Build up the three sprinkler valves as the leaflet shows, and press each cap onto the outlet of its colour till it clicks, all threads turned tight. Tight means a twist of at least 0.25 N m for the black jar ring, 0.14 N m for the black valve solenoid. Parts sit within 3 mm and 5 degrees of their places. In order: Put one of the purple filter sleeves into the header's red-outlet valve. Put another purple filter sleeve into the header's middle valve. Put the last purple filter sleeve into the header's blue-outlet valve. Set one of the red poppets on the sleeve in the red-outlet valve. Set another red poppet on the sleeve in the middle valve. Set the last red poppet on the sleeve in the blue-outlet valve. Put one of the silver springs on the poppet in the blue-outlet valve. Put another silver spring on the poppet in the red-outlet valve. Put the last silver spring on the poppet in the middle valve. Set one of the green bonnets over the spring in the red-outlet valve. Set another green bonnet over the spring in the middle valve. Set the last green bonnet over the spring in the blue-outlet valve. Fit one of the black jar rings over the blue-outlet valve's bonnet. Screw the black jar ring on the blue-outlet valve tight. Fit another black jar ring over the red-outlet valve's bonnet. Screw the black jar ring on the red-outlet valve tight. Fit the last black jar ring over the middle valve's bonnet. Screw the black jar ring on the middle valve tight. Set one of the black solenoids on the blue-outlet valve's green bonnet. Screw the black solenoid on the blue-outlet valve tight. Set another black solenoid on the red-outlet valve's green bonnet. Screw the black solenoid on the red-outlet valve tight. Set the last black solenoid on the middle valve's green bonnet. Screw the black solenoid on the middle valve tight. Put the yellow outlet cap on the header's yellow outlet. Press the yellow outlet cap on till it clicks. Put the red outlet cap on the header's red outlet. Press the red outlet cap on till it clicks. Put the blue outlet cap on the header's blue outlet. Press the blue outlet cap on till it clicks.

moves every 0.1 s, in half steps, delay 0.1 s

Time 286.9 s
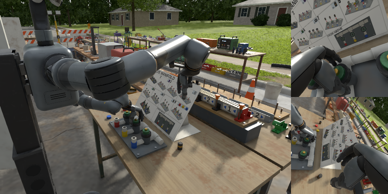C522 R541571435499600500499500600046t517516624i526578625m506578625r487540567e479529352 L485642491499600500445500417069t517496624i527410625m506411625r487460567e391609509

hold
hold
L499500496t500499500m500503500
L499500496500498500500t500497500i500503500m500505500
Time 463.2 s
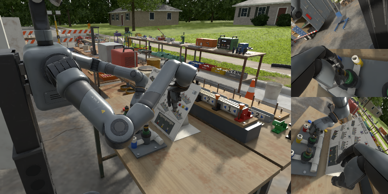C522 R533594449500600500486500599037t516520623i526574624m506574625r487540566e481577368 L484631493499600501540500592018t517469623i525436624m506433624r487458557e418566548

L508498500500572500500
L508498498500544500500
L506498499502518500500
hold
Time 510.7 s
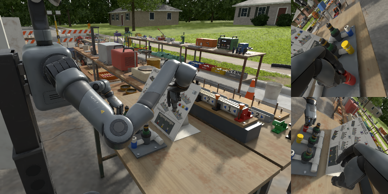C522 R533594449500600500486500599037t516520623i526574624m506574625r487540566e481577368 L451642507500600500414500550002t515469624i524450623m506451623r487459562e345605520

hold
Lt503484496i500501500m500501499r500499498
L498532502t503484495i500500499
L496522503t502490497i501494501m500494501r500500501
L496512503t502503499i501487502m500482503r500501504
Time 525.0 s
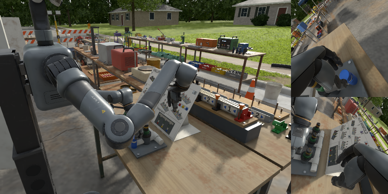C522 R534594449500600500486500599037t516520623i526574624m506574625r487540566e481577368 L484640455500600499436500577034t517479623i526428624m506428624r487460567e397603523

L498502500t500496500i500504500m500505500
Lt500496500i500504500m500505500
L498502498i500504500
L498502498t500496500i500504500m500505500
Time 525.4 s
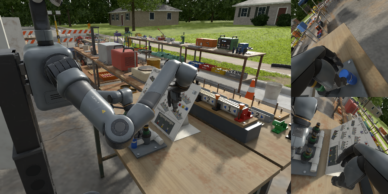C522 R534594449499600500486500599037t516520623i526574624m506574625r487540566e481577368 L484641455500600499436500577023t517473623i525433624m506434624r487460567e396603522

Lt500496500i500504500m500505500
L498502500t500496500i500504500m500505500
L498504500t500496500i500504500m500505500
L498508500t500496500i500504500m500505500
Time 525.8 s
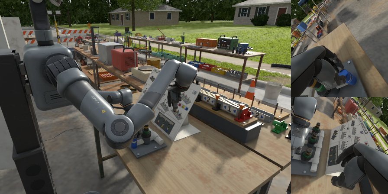C522 R534594449499600500486500599037t516520623i526574624m506574625r487540566e481577368 L484641454500600499436500577013t517469623i525438624m506440624r487460567e396603522

L498510500t500498500i500504500m500505500
L498514500500502500500t500501500i500504500m500505500
L500518502i500499500m500505500
L500522502t500495499i500502499m500499500
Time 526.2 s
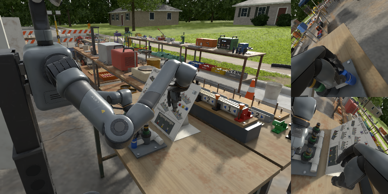C522 R533594449500600500486500599037t516520623i526574624m506574625r487540566e481577368 L484642454501600499437501578009t517470624i525441625m506447624r487460567e396603522

L499526504t501489498i500504499m500499500r500500498
L499528504t501488497i500504499m500499500r500500497
L499532504t501487497m500501500
L500534502t501487497i500506498r500500497
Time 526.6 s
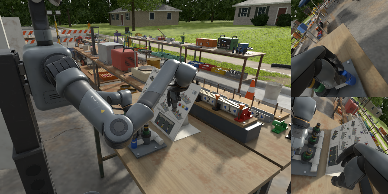C522 R533593449500600500486500599037t516520623i526574624m506574625r487540566e481577368 L484642454501600499437502578009t516469624i525440625m506447623r487460564e396603522

Lt502486496r500500497
L501534504
Lt502484495i499508497m500502499r500500497
hold
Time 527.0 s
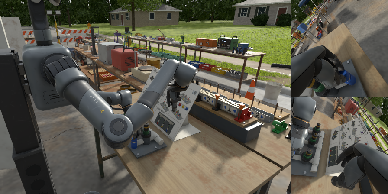C522 R533594450500600500486500599037t516520623i526574624m506574625r487540566e481577368 L483642454501600499437501578008t516469624i525440625m506449622r487460561e396604522

Lt502483495r500500498
L501524504t502490497i500503498m500495501r500500501
L499514504t501502500i501493500m500483503r500500505
L499504504t501512500i501487500m500477503r500501506
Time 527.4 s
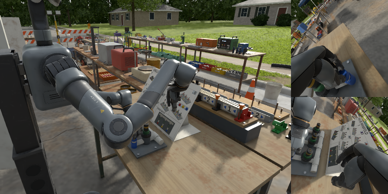C522 R533594449500600500486500599037t516520623i526574624m506574625r487540566e481578368 L483642454500600499437501578008t516468623i525438625m506448622r487460560e396604523

L499496504t501515500i501487500m500478502r500500506
L498492502t500516501i501490500m500481502
L498492500t500506500i500497500
L500494500t500501500m500499500
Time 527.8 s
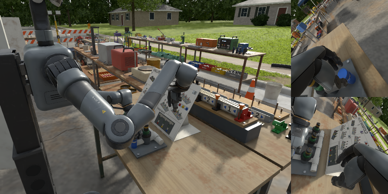C522 R534594449499600500486500599037t516520623i526574624m506574625r487540566e481577368 L483641455500600499437501578041t517482623i526425625m506423624r487460567e396603523

L500498502500498500500m500503500
hold
L500500500500500500500
L500504500
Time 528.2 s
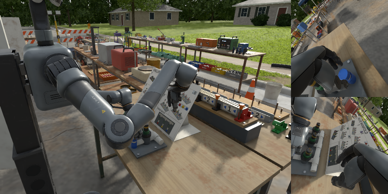C522 R534594449499600500486500599037t516520623i526574624m506574625r487540566e481577368 L483641455500600499436501577040t517482623i526425625m506425624r487460567e395603523

L500508500
L500514498
L500516498
L500516500
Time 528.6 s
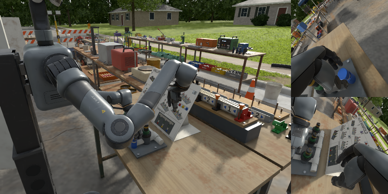C522 R534594449499600500486500599037t516520623i526574624m506574625r487540566e481577368 L483643455500600499437500577040t517482623i526425625m506425624r487460567e395604523

L500512500
L500510500
hold
hold
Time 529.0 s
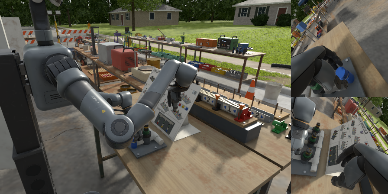C522 R534594449499600500486500599037t516520623i526574624m506574625r487540566e481577368 L483646455500600499436501577040t517482623i526425625m506425624r487460567e395604523

hold
Lt500496500i500505500m500505500
hold
Li500505500m500505500
Lt500497500i500505500m500505500
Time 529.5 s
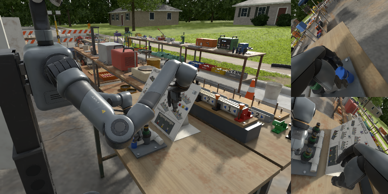C522 R534594449499600500486500599037t516520623i526574624m506574625r487540566e481577368 L483645455500600499436501577033t517479623i526429625m506429624r487460567e395604523

Lt500497500i500501500m500505500
Lt500497500i500499500m500499500
L498502502t500501500i500502499m500501499
Lt500498500i500504499m500503499r500500499
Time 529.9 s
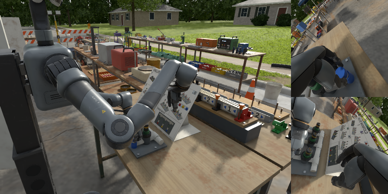C522 R534594449499600500486500599037t516520623i526574624m506574625r487540566e481577368 L483645455500600499437501577030t517477623i526430625m506431625r487460567e395604523

L498500500r500500497
L498498500
L498496502r500500497
L498494502t500498499r500500497
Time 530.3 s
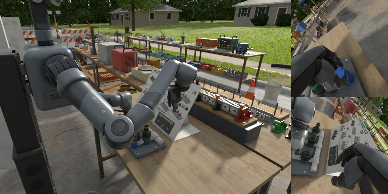C522 R534594449499600500486500599037t516520623i526574624m506574625r487540566e481577368 L483645455500600499437501577029t517476624i526431625m506431625r487460564e395604523

hold
Lr500499498
Lt500498500
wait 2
Lt500499500i500502500m500502500
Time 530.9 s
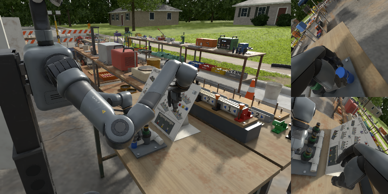C522 R534594449499600500486500599037t516520623i526574624m506574625r487540566e481577368 L483645455500600499437500577029t517476623i526430625m506431626r487459561e395604523

Lt500500499i500501500m500501500
Lt500501500i500499500m500499500
L498498502500498500500t500502500i500498500m500498500
L500498500t500503500i500498499m500498499
Lt500504500i500497500m500497500
L500500500500498500500t500503500i500497500m500497500
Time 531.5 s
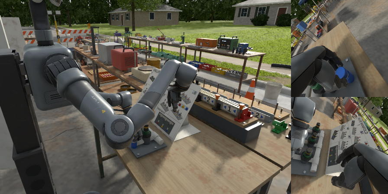C522 R534594449500600500486500599037t516520623i526574624m506574625r487540566e481577368 L483645455500600499436500577035t517479623i526428624m506428625r487459561e395604522

L498496500t500502500i500497500m500496500r500501502
L496476503500502500500r500501504
L490456510t500501500r500501504
L470452536r500500503
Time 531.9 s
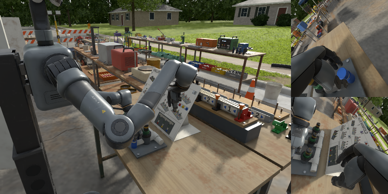C522 R534594449499600500486500599037t516520623i526574624m506574625r487540566e481577368 L482640456500600499436500577040t517481623i526425624m506424625r487460564e395603524

L449462565500496500500r500500502
L440470581500494500500
L437474587500494500500r500500501
L440476591500492500500
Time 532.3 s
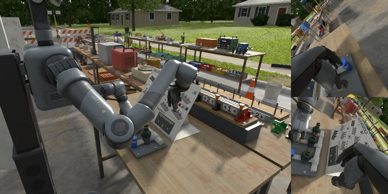C522 R534594449499600500486500599037t516520623i526574624m506574625r487540566e481577368 L470632472501600499433501574040t517481623i526425624m506424625r487460566e380602535

L442478590502492502500
L446478592502492502500
L449476593500490502500e421468533
L451476597500490502500
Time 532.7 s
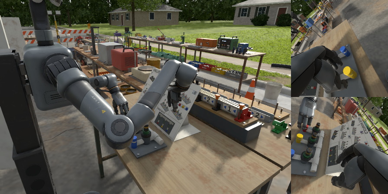C522 R534594449499600500486500599037t516520623i526574624m506574625r487540566e481577368 L458627493500600499428501569040t517481623i526425624m506424625r487460567e362596544

L455478596500490502500
L460478597500490502500
L464476599502490502500
L466476600502490500500
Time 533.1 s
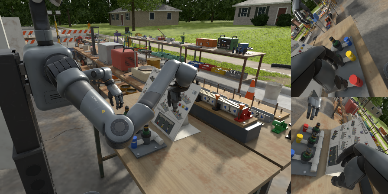C522 R534594449499600500486500599037t516520623i526574624m506574625r487540566e481577368 L449622515500600500423500563040t517481623i526425624m506424625r487460567e346585550

L469476602500490500500e449456510
L472476601500490502500e460464506
L477476602500490502500
L481478603500490502500
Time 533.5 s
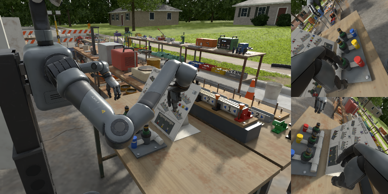C522 R534594449499600500486500599037t516520623i526574624m506574625r487540566e481577368 L443616537500600500418500557040t517481623i526425624m506424625r487460567e336576552

L483478603502492502500
L486478598502492500500
L491482589500492500500
L493494573500494502500
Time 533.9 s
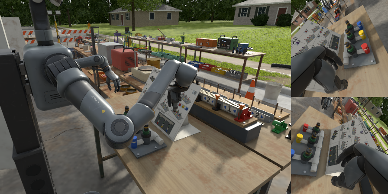C522 R534594449499600500486500599037t516520623i526574624m506574625r487540566e481577368 L440612559500600500415500552040t517481623i526425624m506424625r487460567e335572554

L496504554502494502500
L499504529
L500502508500500500500
hold
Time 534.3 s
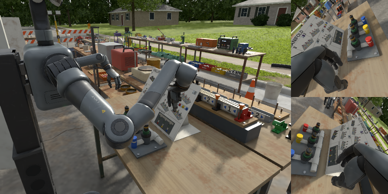C522 R534594449499600500486500599037t516520623i526574624m506574625r487540566e481577368 L439612567500600500413499550040t517481623i526425624m506424625r487460567e336571555

hold
hold
hold
hold
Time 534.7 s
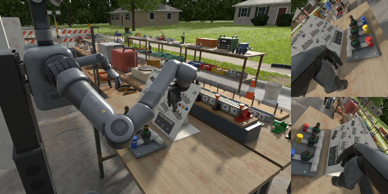C522 R534594449499600500486500599037t516520623i526574624m506574625r487540566e481577368 L439612566500600500413499550040t517481623i526425624m506424625r487460567e336571555

hold
hold
hold
hold
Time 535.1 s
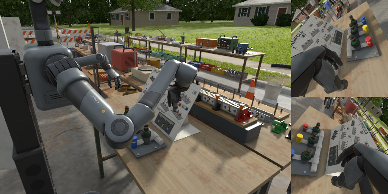C522 R534594449499600500486500599037t516520623i526574624m506574625r487540566e481577368 L439612566499600500413499550040t517481623i526425624m506424625r487460567e336571555

done
